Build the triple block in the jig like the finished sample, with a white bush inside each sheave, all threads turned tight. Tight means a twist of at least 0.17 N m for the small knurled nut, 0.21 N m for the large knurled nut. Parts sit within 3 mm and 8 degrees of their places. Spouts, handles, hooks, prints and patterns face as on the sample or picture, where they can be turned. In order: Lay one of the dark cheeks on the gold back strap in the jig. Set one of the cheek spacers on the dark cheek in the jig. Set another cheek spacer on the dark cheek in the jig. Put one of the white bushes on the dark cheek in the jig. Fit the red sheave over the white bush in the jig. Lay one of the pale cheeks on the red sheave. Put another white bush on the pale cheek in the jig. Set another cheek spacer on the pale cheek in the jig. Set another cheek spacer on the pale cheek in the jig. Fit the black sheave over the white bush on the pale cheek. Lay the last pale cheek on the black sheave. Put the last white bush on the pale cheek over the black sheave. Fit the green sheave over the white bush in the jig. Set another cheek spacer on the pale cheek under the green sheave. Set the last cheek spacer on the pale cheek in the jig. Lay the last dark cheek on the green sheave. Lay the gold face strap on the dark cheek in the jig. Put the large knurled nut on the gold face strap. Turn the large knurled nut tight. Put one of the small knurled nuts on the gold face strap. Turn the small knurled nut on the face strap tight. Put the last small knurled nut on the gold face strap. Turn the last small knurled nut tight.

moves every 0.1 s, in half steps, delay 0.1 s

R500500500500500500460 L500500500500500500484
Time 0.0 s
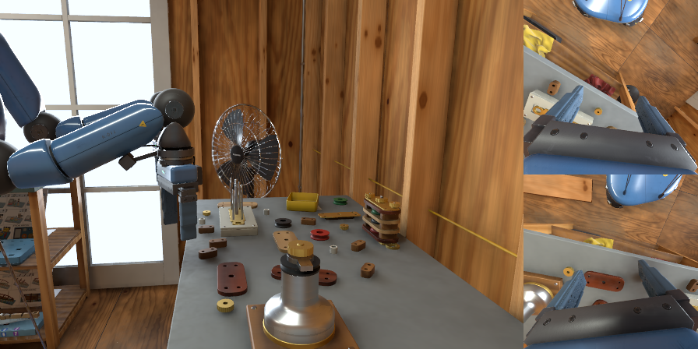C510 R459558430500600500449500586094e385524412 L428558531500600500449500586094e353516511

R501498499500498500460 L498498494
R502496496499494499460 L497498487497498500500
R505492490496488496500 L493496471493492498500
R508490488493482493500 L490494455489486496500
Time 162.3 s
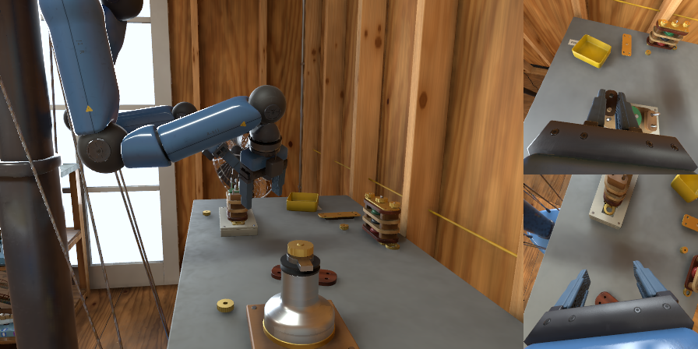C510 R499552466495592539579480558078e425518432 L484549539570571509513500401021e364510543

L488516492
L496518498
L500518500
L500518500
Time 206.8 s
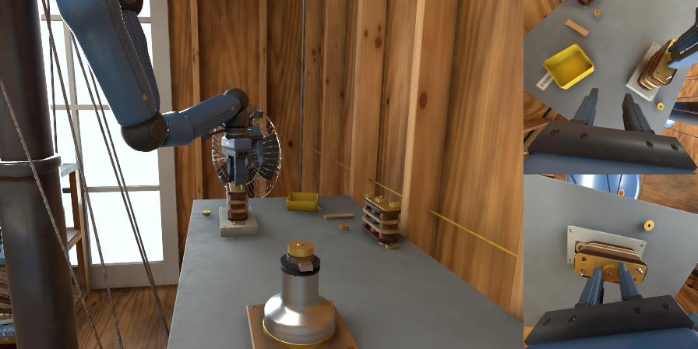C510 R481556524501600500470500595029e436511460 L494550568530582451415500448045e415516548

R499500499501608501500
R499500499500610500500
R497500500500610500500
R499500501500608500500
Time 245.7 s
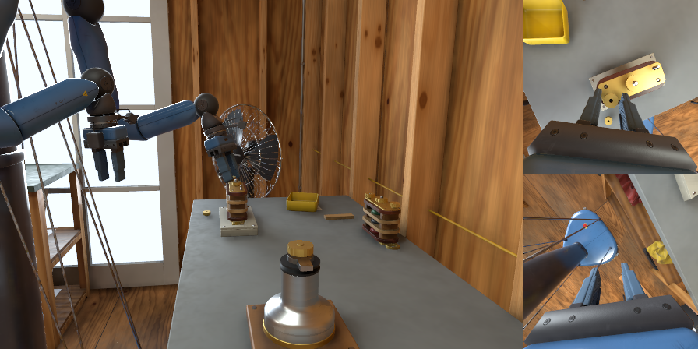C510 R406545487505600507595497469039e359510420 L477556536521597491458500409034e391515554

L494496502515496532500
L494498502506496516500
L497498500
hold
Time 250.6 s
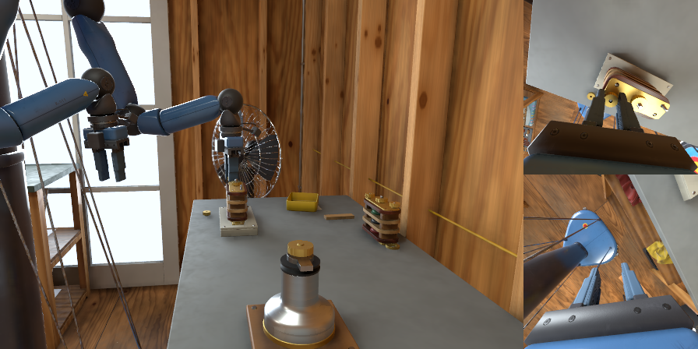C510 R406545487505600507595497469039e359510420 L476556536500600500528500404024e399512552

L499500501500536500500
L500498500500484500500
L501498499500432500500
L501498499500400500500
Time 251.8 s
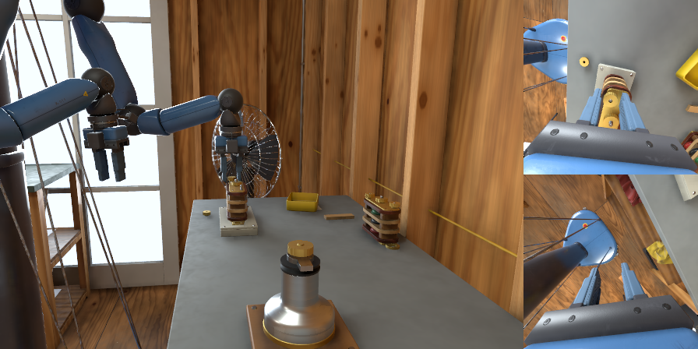C510 R406545487505600507595497469039e359510420 L476556536500600500594500535034e399512552

L500500500500392500500
L499500501500392500500
L499500501500392500500
L500500500500390500500
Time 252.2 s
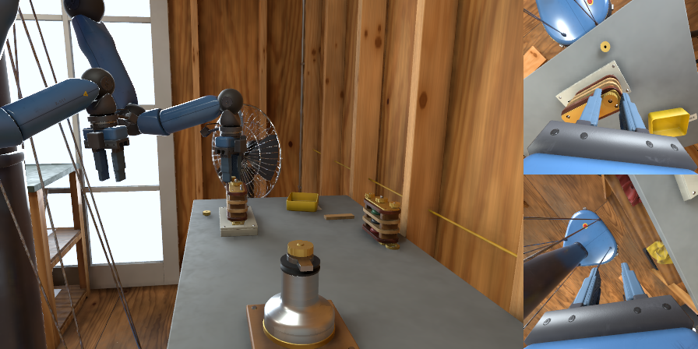C510 R406545487505600507595497469039e359510420 L476556537500600500537500593034e399512552

L500498500500390500500
L499498499500392500500
L499500499500392500500
L500500500499392499500
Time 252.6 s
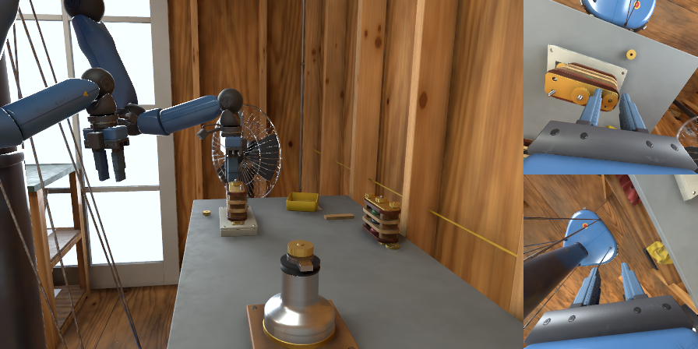C510 R406545487505600507595497469039e359510420 L476556536500600500456500590034e399512552

L500500500499392499500
L500500500500390500500
L500500500500390500500
L500498500500392500500
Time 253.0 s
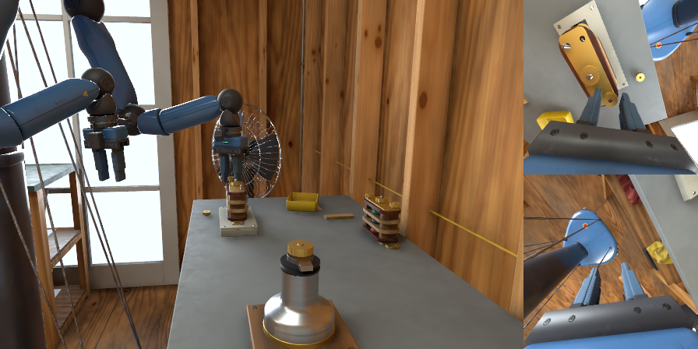C510 R406545487505600507595497469039e359510420 L476556536500600500407500537034e399512552

L500498500500392500500
L500500500500392500500
L500500500500392500500
L500500500499390499486
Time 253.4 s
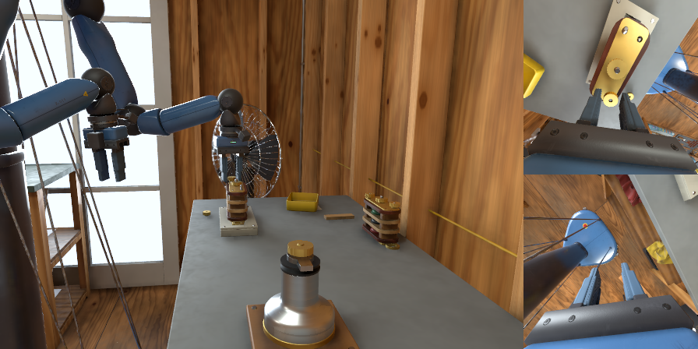C510 R406545487505600507595497469039e359510420 L476556536500600500415500447034e399512552

L500500500499390499500
L499500501500418500500
L500498500500462500500
L500498500500490500500
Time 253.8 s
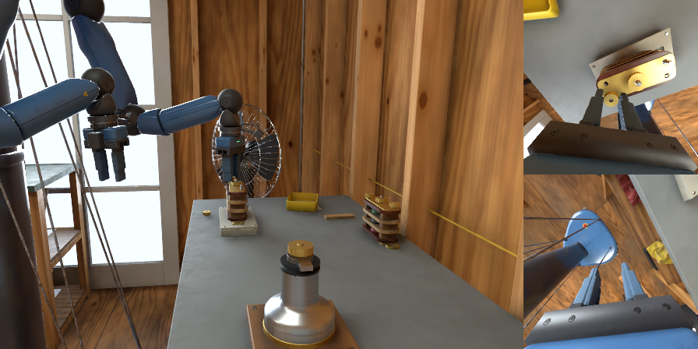C510 R406545487505600507595497469039e359510420 L476556536500600500458500409024e399512552

hold
hold
L500498500500500500495
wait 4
L499496501
hold
hold
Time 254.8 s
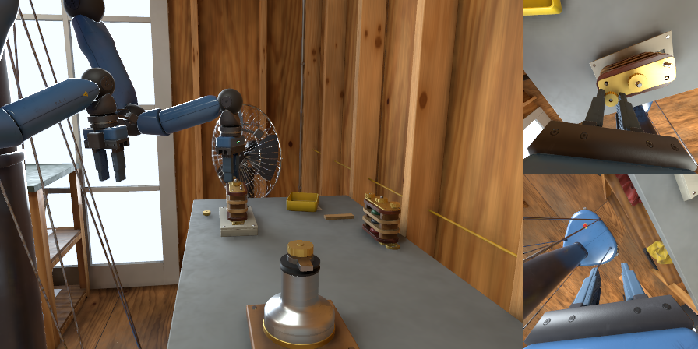C510 R406545487505600507595497469039e359510420 L476556536500600500460500409024e399512552

hold
L499496501500546500500
L499496501500594500500
L499496501500608500500
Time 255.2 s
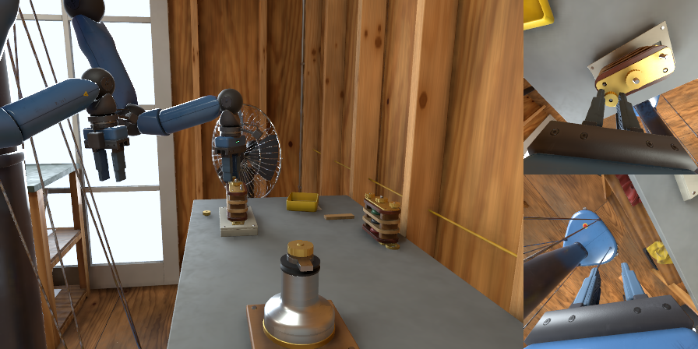C510 R406545487505600507595497469039e359510420 L476556536500600500439500421024e399512552

L499496501500608500500
L499496501500608500500
L499496501500608500500
L499496501500610500500
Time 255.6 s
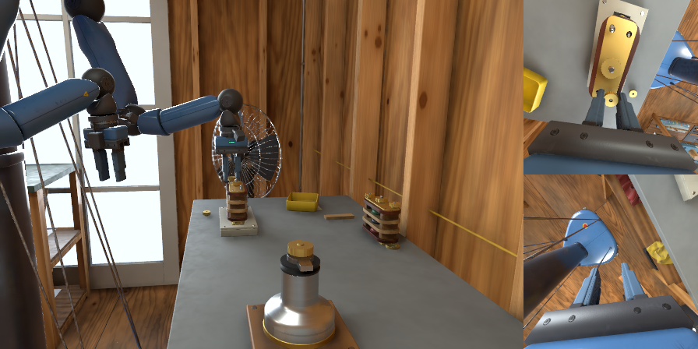C510 R406545487505600507595497469039e359510420 L476556537500600500400500492024e399512552

L497496500500610500500
L497496500500608500500
L497496500500608500500
L499496501500610500500
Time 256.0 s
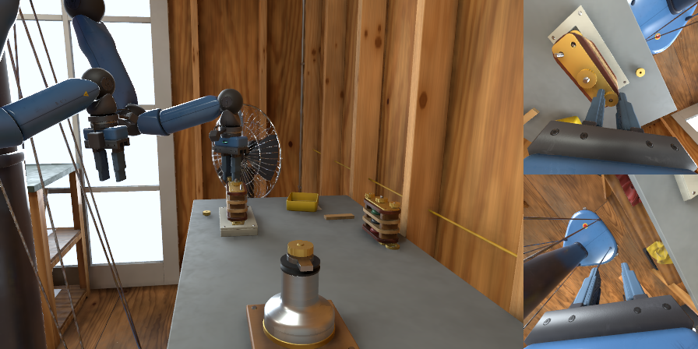C510 R406545487505600507595497469039e359510420 L476556536500600500435500576024e399512552

L499496501500610500500
L499496501500608500500
L499496501500608500500
L497496503500610500500
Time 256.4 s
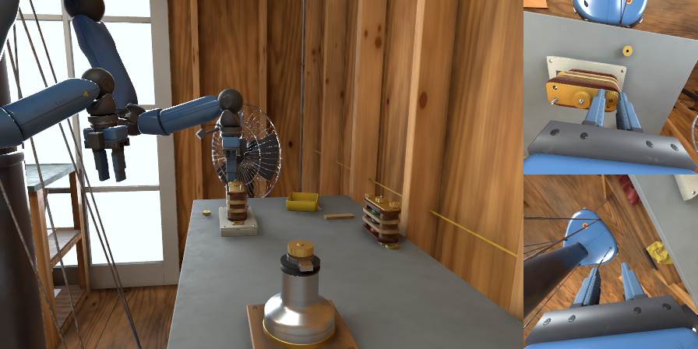C510 R406545487505600507595497469039e359510420 L476556536500600500502500600024e399512552

L497496503500608500500
L497496503501608499500
L497496503501608499500
L498496504500608500500
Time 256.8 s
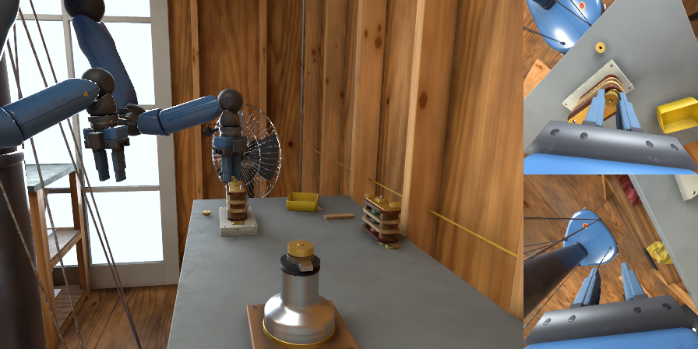C510 R406545487505600507595497469039e359510420 L476556536500600500576500565024e399512552

L498496504500610500500
L498496504501610499500
L498496504501608499500
L498496504501608499500
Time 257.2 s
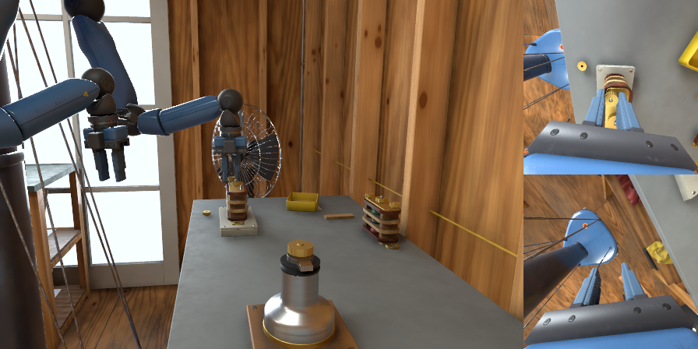C510 R406545487505600507595497469039e359510420 L476556536500600499599500487024e399512552

L498496504501608499500
L498496504501608499500
L500496503501610499510
L500496503501610499500
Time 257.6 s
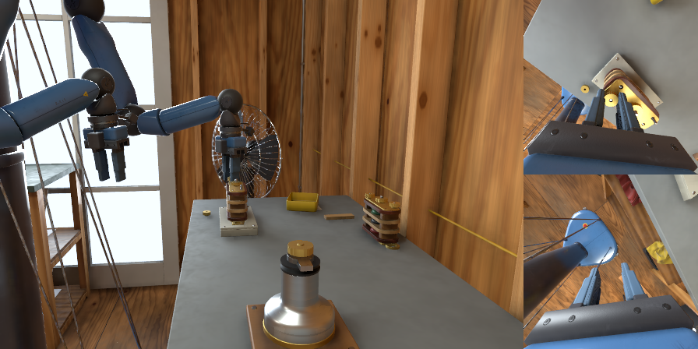C510 R406545487505600507595497469039e359510420 L476556536500600500549500413024e399512552

L500496503500602500500
L500496503500562500500
L499498501501514499500
L499500501500456500500
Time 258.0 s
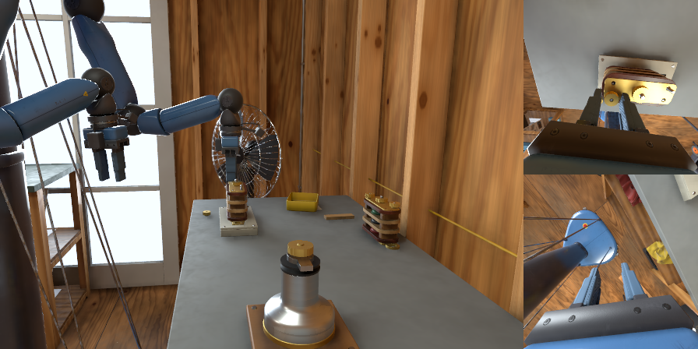C510 R406545487505600507595497469039e359510420 L476556537500600500503500400034e399512552

L500500500500412500500
L500500500500394500500
L499500499500392500500
L500500500500392500500
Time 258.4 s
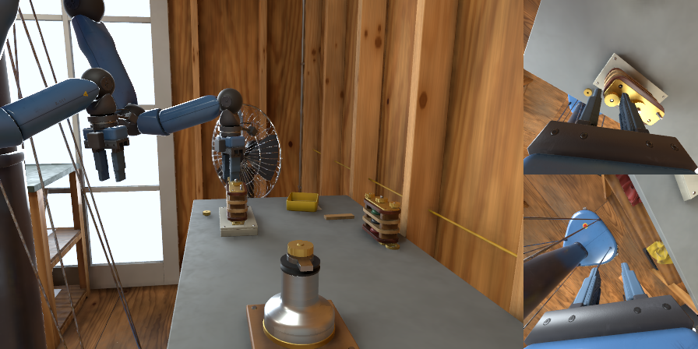C510 R406545487505600507595497469039e359510420 L476556537500600500563500422034e399512552

L500500500500390500500
L500498500500390500500
L500498500500392500500
L500500500499392501500
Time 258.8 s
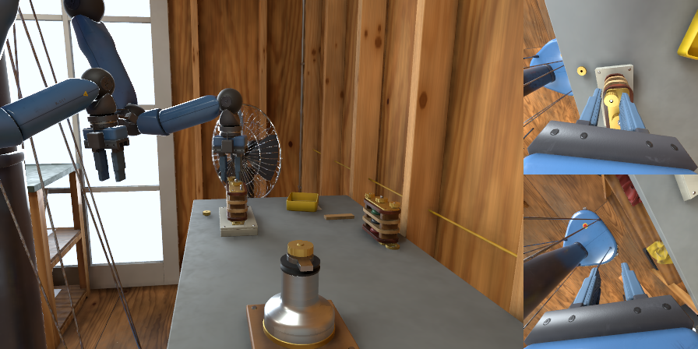C510 R406545487505600507595497469039e359510420 L476556537500600500600500495034e399512552

L500500500499392501500
L500500500500392500500
L500500500500390500500
L500498500500392500500
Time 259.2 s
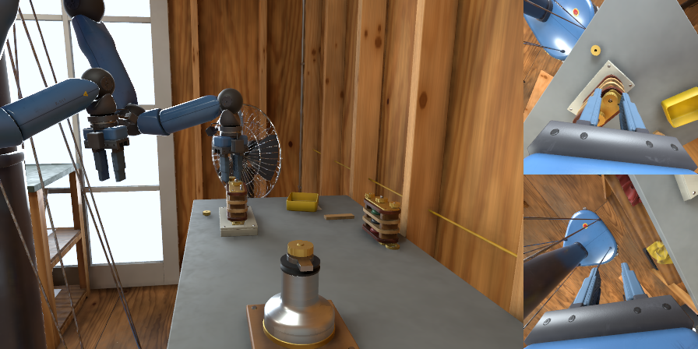C510 R406545487505600507595497469039e359510420 L476556537500600500571500570034e399512552

L500498500500392500500
L500500500500390500500
L500500500500392500500
L500500500500392500500
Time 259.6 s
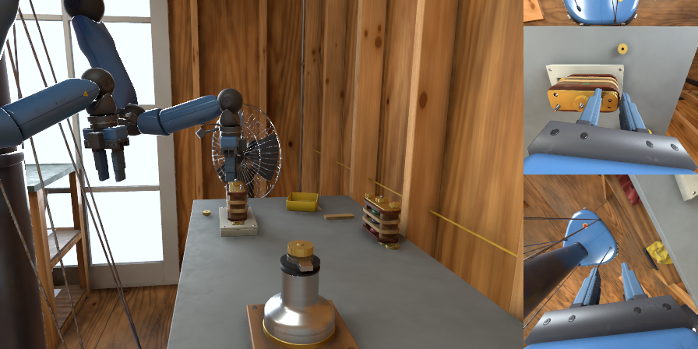C510 R406545487505600507595497469039e359510420 L476556537500600500496500600034e399512552

L497500500500392500500
L497500500500392500500
L500498500500390500500
L500498500499390499500
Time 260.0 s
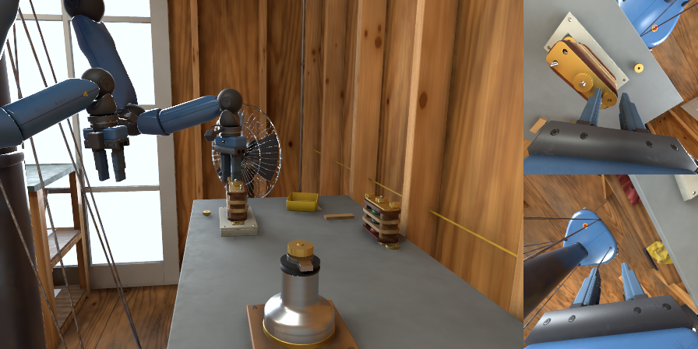C510 R406545487505600507595497469039e359510420 L476556537500600500423500564034e399512552

L500500500499392499500
L500500500500392500500
L500498500500392500500
L500500500500392500500
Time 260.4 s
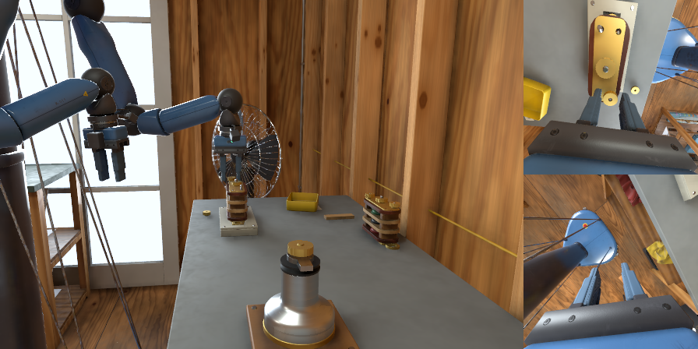C510 R406545487505600507595497469039e359510420 L476556537500600500401500486034e399512552

L500500500500392500486
L500500500500390500500
L500500500500398500500
L500498500499438499500
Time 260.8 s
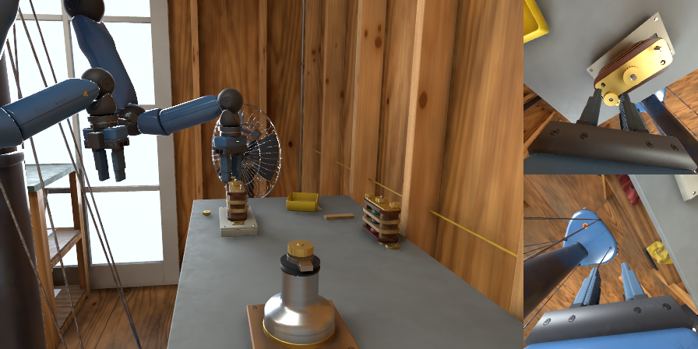C510 R406545487505600507595497469039e359510420 L476556537500600500444500417034e399512552

hold
L499500501500496500500
hold
L500500500500500500494
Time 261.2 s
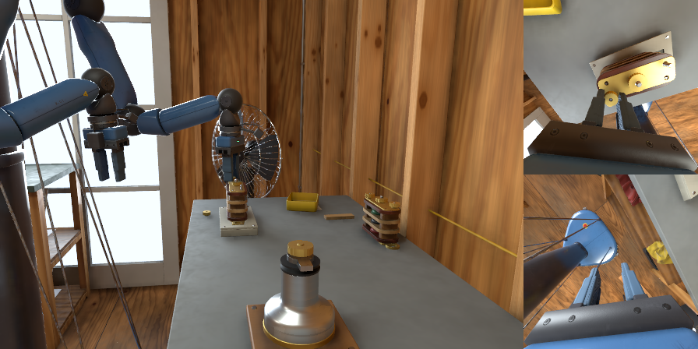C510 R406545487505600507595497469039e359510420 L476556536500600500460500408024e399512552

hold
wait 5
L500502503500548500500
L500502503500594500500
L500502500500608500500
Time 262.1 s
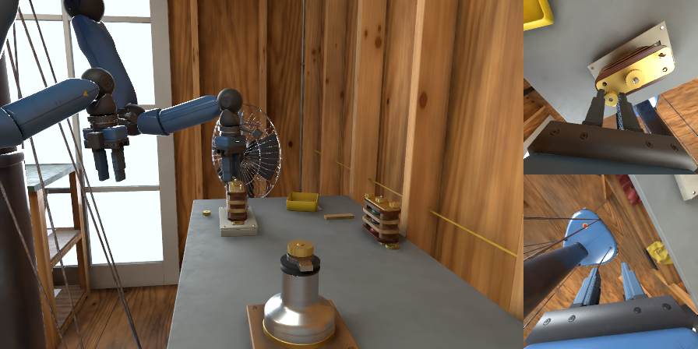C510 R406545487505600507595497469039e359510420 L476556536500600500438500421024e399512552

L500502500500608500500
L500502500501608499500
L499502501501608499500
L499502501500610500500
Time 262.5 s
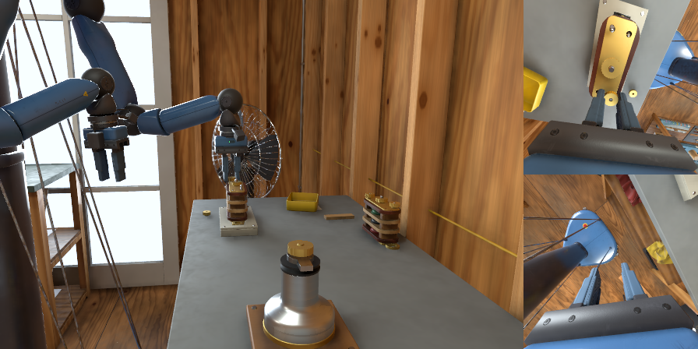C510 R406545487505600507595497469039e359510420 L476556537501600500400501492024e399512552

L499502501501610501500
L497502500501608501500
L497502500500608500500
L497502500500610500500
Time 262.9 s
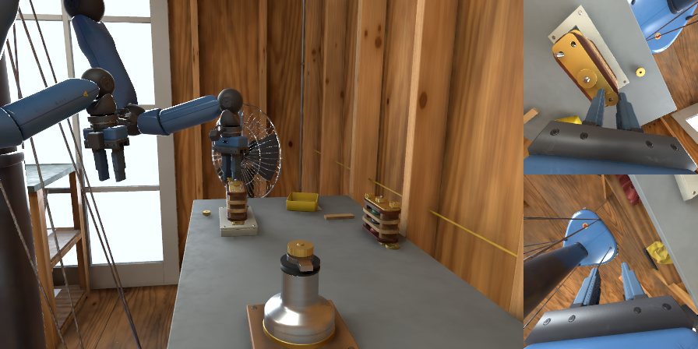C510 R406545487505600507595497469039e359510420 L476556536501600500435501576024e399512552

L499502501501610501500
L499502501501608501500
L497502503501608501500
L497502503500610500500
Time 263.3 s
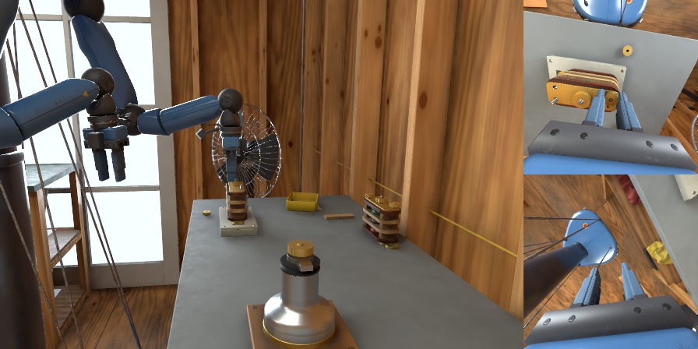C510 R406545487505600507595497469039e359510420 L476556536500600500513500599024e399512552

L497502503500610500500
L497502503501608501500
L497502503503608500500
L497502503501608499500
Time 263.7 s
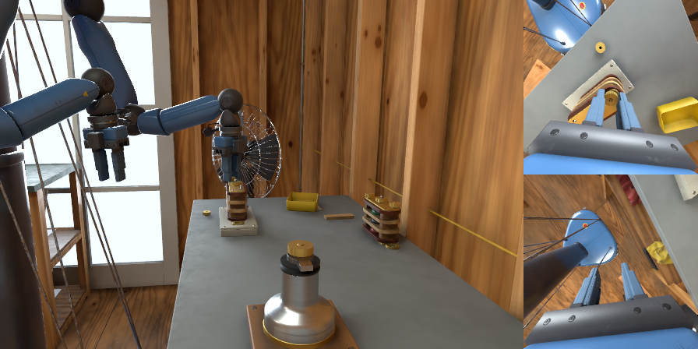C510 R406545487505600507595497469039e359510420 L476556536500600500576500565024e399512552

L498502504500608500500
L498502504501610501500
L498502504503610500500
L498502504501608499500
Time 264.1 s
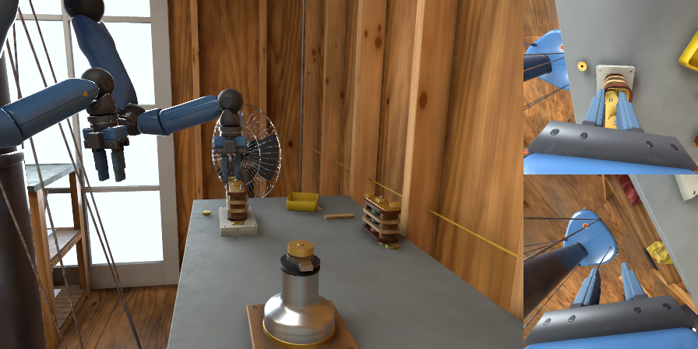C510 R406545487505600507595497469039e359510420 L476556536500600500599500487024e399512552

L498502504500608500500
L498502504500608500500
L498502504500608500510
L500500503500608500500
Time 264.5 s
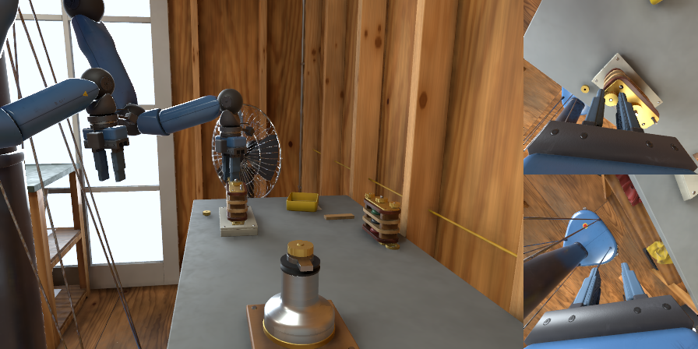C510 R406545487505600507595497469039e359510420 L476556536500600499549499413024e399512552

L500500503501602499500
L500500503501562499500
L500500500500514500500
L500500500500458500500
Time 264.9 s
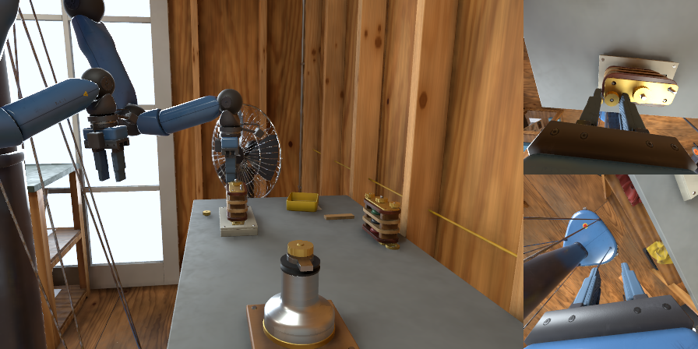C510 R406545487505600507595497469039e359510420 L476556537500600500504500400034e399512552

L500500500500412500500
L500500500500394500500
L500498500500392500500
L500498500500392500500
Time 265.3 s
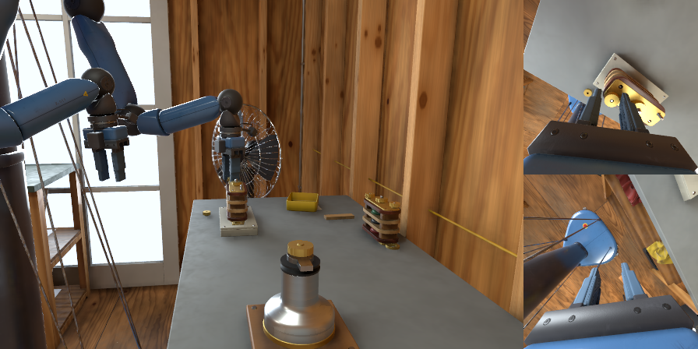C510 R406545487505600507595497469039e359510420 L476557537500600500563500422034e399512552

L500500500500392500500
L500500500500390500500
L500500500500390500500
L500500500500392500500
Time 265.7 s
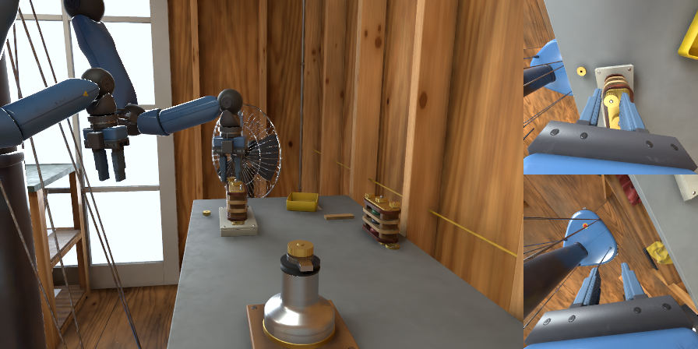C510 R406545487505600507595497469039e359510420 L476556537500600500600500495034e399512552

L500500500500392500500
L500498500500392500500
L500498500500392500500
L500500500500390500500
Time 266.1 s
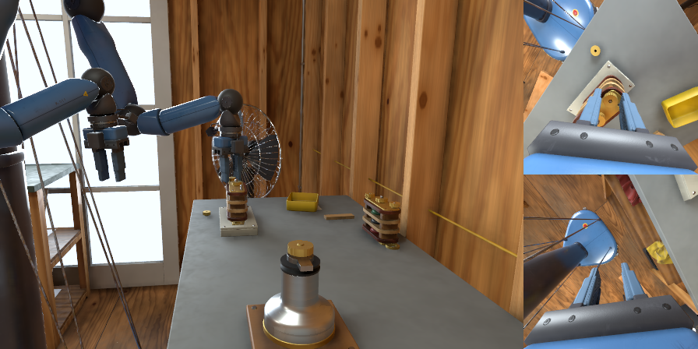C510 R406545487505600507595497469039e359510420 L476556537500600500564500577034e399512552

L499500499499390499500
L500500500499392499500
L500500500499392501500
L500500500499392501500
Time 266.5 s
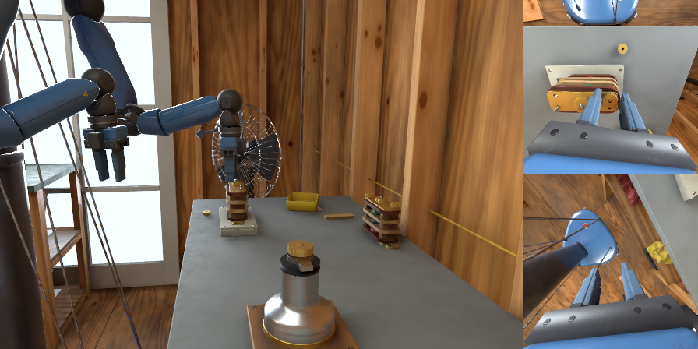C510 R406545487505600507595497469039e359510420 L476557537500600500496500600034e399512552

L500500500500392500500
L500500500500390500500
L500498500500392500500
L499498501500392500500
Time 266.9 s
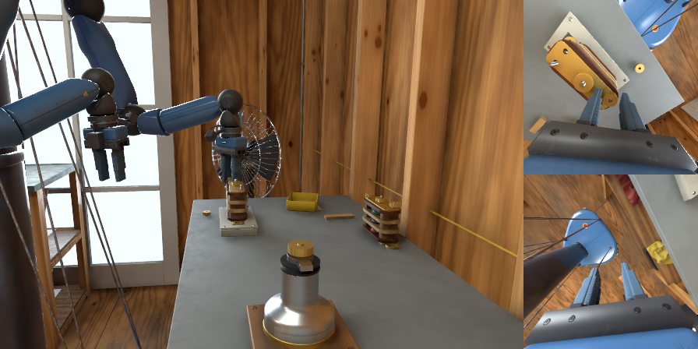C510 R406545487505600507595497469039e359510420 L476556537500600500417500556034e399512552

L500500500500390500500
L500500500500390500500
L500500500500392500500
L500500500500392500500
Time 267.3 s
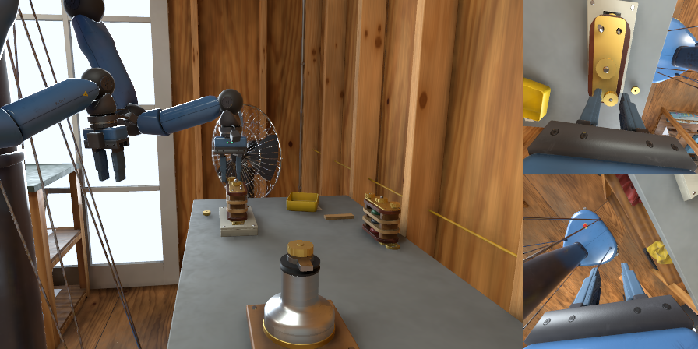C510 R406545487505600507595497469039e359510420 L476556537500600500403500476034e399512552

L500500500500392500485
L500498500500392500500
L499498499500398500500
L499500499500436500500
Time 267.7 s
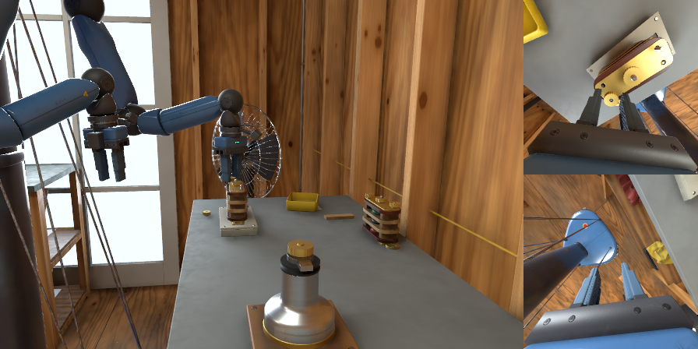C510 R406545487505600507595497469039e359510420 L476556537500600500451500413034e399512552

L499500501
hold
hold
L499500501500500500494
hold
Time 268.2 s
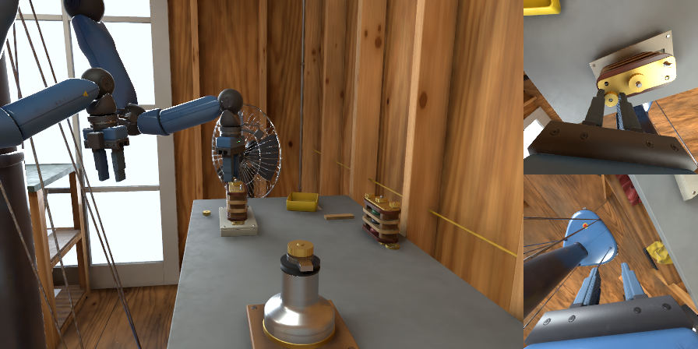C510 R406545487505600507595497469039e359510420 L476556536500600500459500409024e399512552

hold
L499500501500546500500
L499500501500592500500
L499500501500608500500
L499500501500608500500
